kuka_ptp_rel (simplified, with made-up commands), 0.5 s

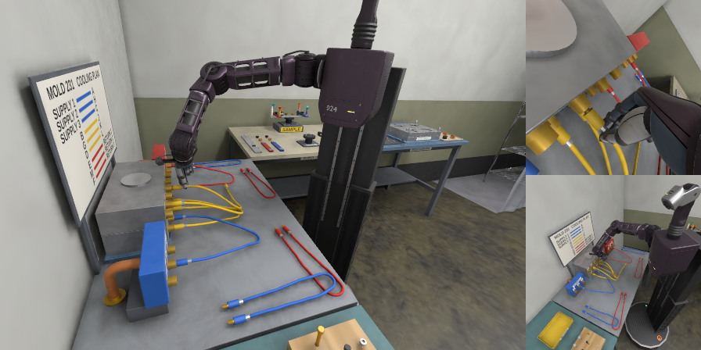R joints 81 57 -124 78 -102 77 -35, 399 -430 126, -4 15 -99, -49 -87 -11, 5, tips 13 25 107, 21 43 106, 3 41 107, -9 36 47, -18 35 43. Torso joints 840. Base. Camera 909 234 572, -76 -49 -44, -57 82 7

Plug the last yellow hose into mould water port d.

PTP_REL {A1 -1.00, A2 -1.89, A3 0.71, A4 -5.22, A5 1.49, A6 -0.51, A7 -3.50}
GRIP(0.3)
SET_thumb({thumb_x 1.4, thumb_y 9.8, thumb_z -7.0})
SET_index({index_x -1.5, index_y -5.7, index_z -2.9})
SET_middle({middle_x -0.9, middle_y -4.1, middle_z -4.2})
